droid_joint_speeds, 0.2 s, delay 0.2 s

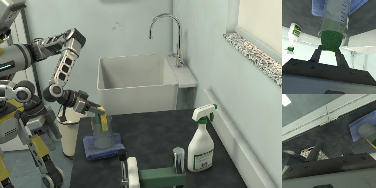R joints 112 25 -116 78 -71 60 -167, 578 -95 196, 28 20 -94, -58 82 0, 60. L joints 112 6 -126 85 -103 101 -44, 533 162 192, 37 74 -57, -90 44 0, 43. Torso joints 407. Camera 1418 -598 829, -58 68 -45, 77 64 -4

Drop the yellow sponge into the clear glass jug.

[0.00, 0.00, 0.00, 0.00, 0.00, 0.00, 0.00, 0.45, -0.02, 0.01, 0.00, -0.02, 0.01, -0.01, -0.02, 0.34, 0.000]
